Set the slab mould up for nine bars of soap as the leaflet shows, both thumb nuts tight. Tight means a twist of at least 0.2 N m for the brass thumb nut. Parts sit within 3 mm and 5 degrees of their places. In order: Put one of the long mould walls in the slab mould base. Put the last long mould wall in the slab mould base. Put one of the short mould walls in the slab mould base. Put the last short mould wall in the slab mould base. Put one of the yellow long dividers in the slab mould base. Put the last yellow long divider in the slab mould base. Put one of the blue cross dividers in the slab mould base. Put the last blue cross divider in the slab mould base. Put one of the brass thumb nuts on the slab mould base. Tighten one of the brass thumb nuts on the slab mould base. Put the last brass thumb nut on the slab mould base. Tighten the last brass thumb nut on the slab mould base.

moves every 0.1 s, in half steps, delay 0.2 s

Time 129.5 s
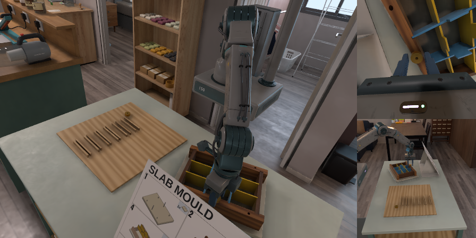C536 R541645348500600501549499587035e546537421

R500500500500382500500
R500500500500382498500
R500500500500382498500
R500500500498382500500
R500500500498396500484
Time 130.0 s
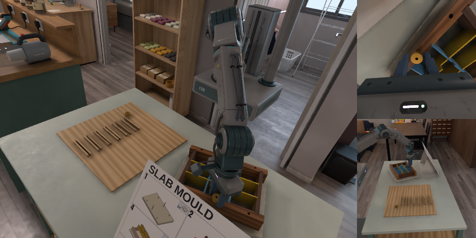C536 R541645348500600501434499576035e537540423

R500500500500480500500
R498500500500570500500
R500500500500612500500
R500500500500620500500
R500500500500620500500
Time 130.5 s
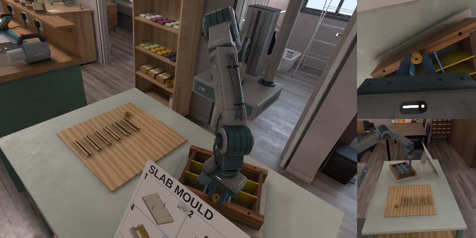C536 R541645348500600501447500585026e537540423

R500500500500618500504
R500500500502618500500
R500500500502620500500
R500500500502620500500
R500500500500618502500
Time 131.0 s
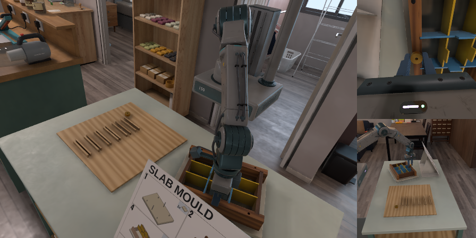C536 R541645348501600501553499585027e546537421

R500500500500618502500
R500500500500620500500
R500500500500620500500
R500500500500618500500
R500500500500618500500
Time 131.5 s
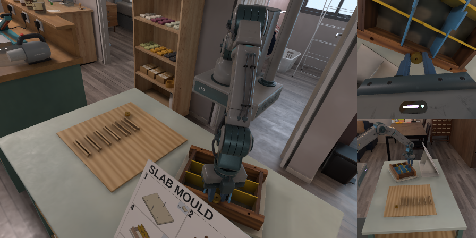C536 R541645348500600500599500489027e555536419

R500500500502618500500e543508489
R500500500502620500500
R500500500500620500500
R500500500500618502500
R500500500500618502500
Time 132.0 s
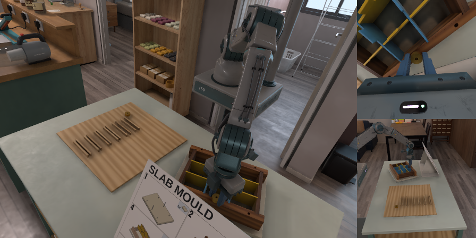C536 R541645348501600501533500406027e566537417

R500500500500618502500
R500500500500618500500
R500500500500620500500
R500500500500612500500
R500500500500570500500
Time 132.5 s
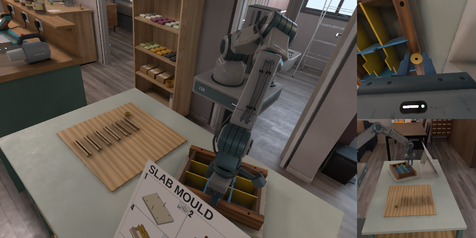C536 R541645348500600500430500429027e575540415

hold
hold
hold
R500500500500450500510
R500500500500400500509
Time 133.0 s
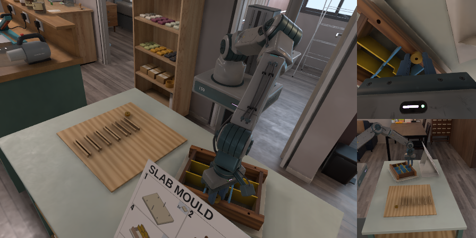C536 R541645348500600500412500453026e577541415

R500500500500382500500
R498498500500382500500
R498500500500382500500
R500500500500382500500
R500498500500380500500
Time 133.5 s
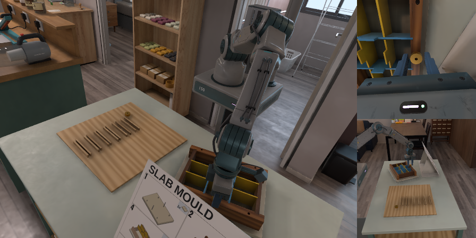C536 R541645348500600501494501400036e568538416

R500498502500380500500e471492507
R498500502500382500500
R500500500500382500500
R500500500500382498500
R500500500500382498500
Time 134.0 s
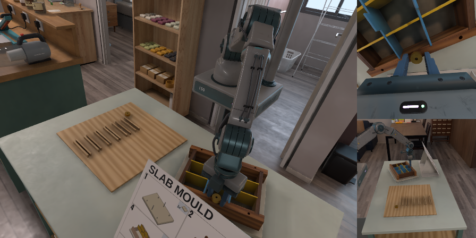C536 R541645348500600501587501451036e560536418

R500500500500380500500
R500500500500380500500
R500500500500382500500
R500500500500382500500
R500500502500382500500
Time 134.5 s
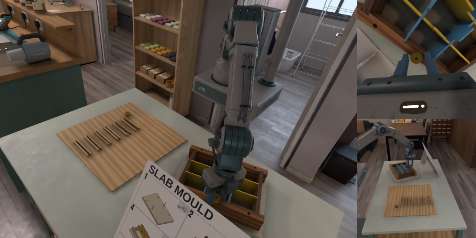C536 R541645348500600501582499557036e549536420

R500500502500382500500
R500500500500380500500
R500500500500380498500
R500500500500382498500
R498500500498382500500
